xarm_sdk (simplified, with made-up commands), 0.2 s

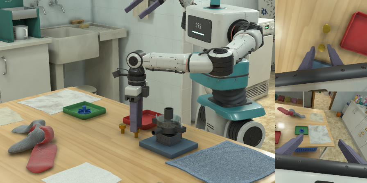R 300 -361 394, 84 7 -54, 14 -98 10, 128. L 530 223 45, 2 1 -100, -66 -75 -2, 44. Base. Camera 1131 1721 668, -36 -89 -29, -93 38 -1
right.set_servo_cartesian([300.3, -361.3, 394.2, 169.3, -56.6, 17.3])
right.set_gripper_position(850)
left.set_servo_cartesian([529.6, 222.7, 45.1, -178.9, -0.8, -41.1])
left.set_gripper_position(296)
base.move(0.0, 0.0, 0.0)

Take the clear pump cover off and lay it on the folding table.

right.set_servo_cartesian([299.7, -361.5, 394.5, 169.2, -56.7, 17.3])
left.set_servo_cartesian([525.6, 230.9, 86.2, -176.4, -4.5, -31.6])
left.set_gripper_position(329)
base.move(-0.1, 0.0, 0.0)
